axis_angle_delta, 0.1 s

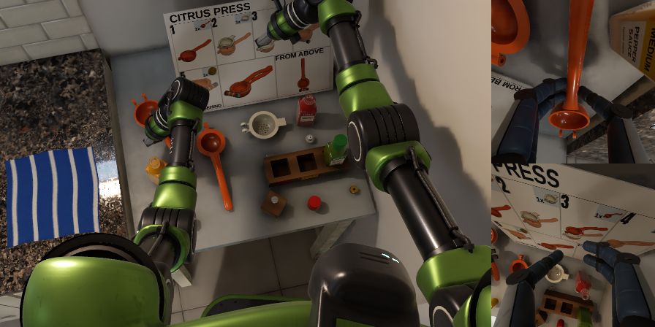R 761 34 244, 31 18 -93, 56 -83 2, 29, tips 0 -23 145, 12 23 146, -12 23 146. L 571 308 50, 16 13 -98, -61 79 0, 12, tips 0 14 144, 12 -15 146, -12 -16 147. Base. Camera 50 69 1347, 33 2 -94, 5 -100 0

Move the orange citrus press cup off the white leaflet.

right position: 0.0 0.0 0.0; gripper: 3.2; thumb: 0.0 -0.2 0.0; index: 0.0 0.1 0.0; middle: 0.0 0.1 0.0
left position: 0.0 0.1 -0.7; rotation: 0.42 -0.91 -0.01 1.2; gripper: 0.0; thumb: 0.0 -1.8 -0.8; index: 0.0 1.7 -0.7; middle: 0.0 1.8 -0.7
base: 0.0 0.0 0.0
